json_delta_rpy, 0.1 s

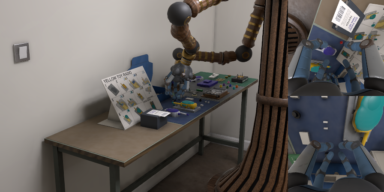R 521 66 47, 0 0 -100, 66 75 0, 30, tips 0 -24 179, 25 0 179, 0 25 179, -25 0 179. L 391 353 168, 33 12 -94, 22 96 20, 80, tips 0 50 179, 50 0 179, 0 -50 179, -50 0 179. Base. Camera -689 2228 783, 54 -79 -28, -83 -56 -1

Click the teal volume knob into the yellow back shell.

{"right": {"position": {"x": -0.2, "y": 4.9, "z": 1.4}, "rotation": {"roll": 0.0, "pitch": 0.0, "yaw": 5.6}}}
